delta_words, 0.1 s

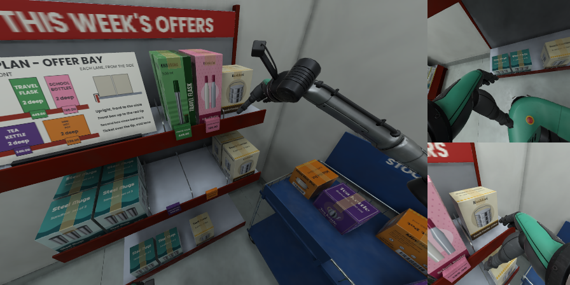R 118 192 478, -48 74 48, 54 -18 82, 96, tips 15 -12 123, 21 105 124, 4 106 125, -12 106 122, -28 103 103. L -256 802 63, 31 95 -4, 71 -26 -66, 96, tips 15 12 123, 21 -106 124, 4 -106 125, -12 -107 122, -28 -104 102. Base. Head 0 36. Camera 1427, 0 61 79, 100 0 0

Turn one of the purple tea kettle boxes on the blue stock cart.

R right 1 up 1 near 2 tipaway 0t500499500m500500500l500502500 L near 1 tipaway 0 B489497441
